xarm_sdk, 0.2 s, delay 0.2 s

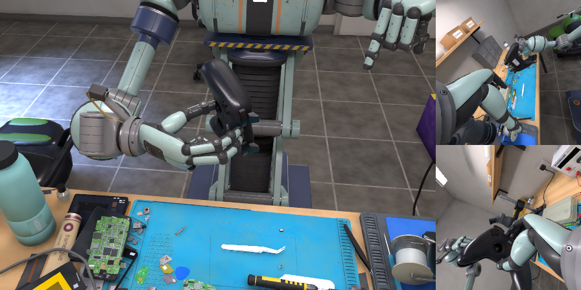R 560 -38 1011, -51 84 19, 83 54 -14, 57, tips 16 8 125, 23 81 125, 6 81 125, -10 43 56. L 478 215 1099, 1 0 -100, -56 83 -1, 62, tips 15 5 125, 15 -99 126, 7 -44 74, -10 -41 66. Camera 1050 12 1388, -75 -10 -65, -12 99 -1
right.set_servo_cartesian([560.1, -38.0, 1011.4, -36.2, -76.7, -21.7])
right.set_gripper_position(506)
right.move_thumb(15.8, 8.4, 124.6)
right.move_index(22.9, 80.6, 125.1)
right.move_middle(5.7, 80.5, 125.2)
right.move_ring(-10.3, 43.5, 55.9)
left.set_servo_cartesian([478.3, 214.6, 1099.3, -179.5, 0.5, -145.8])
left.set_gripper_position(547)
left.move_thumb(14.7, 5.2, 124.6)
left.move_index(15.0, -99.3, 125.7)
left.move_middle(6.5, -43.8, 74.1)
left.move_ring(-9.8, -40.6, 66.3)

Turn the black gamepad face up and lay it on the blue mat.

right.set_servo_cartesian([556.8, -32.3, 994.0, -142.8, -85.3, 75.5])
right.set_gripper_position(372)
right.move_thumb(20.5, 51.4, 114.5)
right.move_index(21.3, 58.5, 120.3)
right.move_middle(6.1, 60.3, 120.0)
right.move_ring(-10.2, 43.1, 55.9)
left.set_servo_cartesian([477.2, 216.9, 1098.8, -179.8, 0.2, -145.1])
left.set_gripper_position(545)
left.move_thumb(14.6, 5.3, 124.4)
left.move_index(15.0, -99.4, 125.9)
left.move_middle(6.5, -43.7, 74.1)
left.move_ring(-9.8, -40.6, 65.5)
